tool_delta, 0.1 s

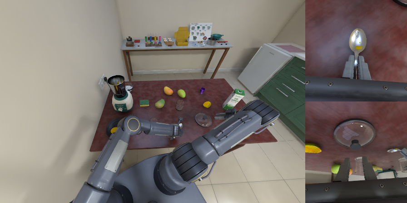R 520 698 450, -53 74 41, -62 0 -78, 26. L 212 809 389, 32 85 42, 80 0 -61, 9. Base. Head -26 49. Camera 1579, 0 75 66, 100 0 0

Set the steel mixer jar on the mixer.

R500500500 L497501503501499500531 B500500500 E501500
